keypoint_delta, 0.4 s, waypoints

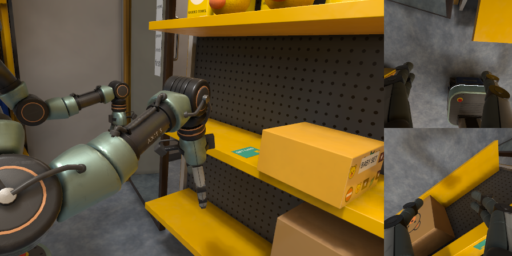R 35 291 561, 17 93 32, -17 -29 94, 93, tips 0 -58 146, 12 53 147, -12 53 147. L -286 386 1049, 0 100 0, 63 0 -77, 126, tips 0 75 145, 12 -74 147, -12 -74 147. Camera 924, 2 27 96, 100 -7 0

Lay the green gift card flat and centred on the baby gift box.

R493480507523481576597446497t500512500i500485500m500485500 L500500500
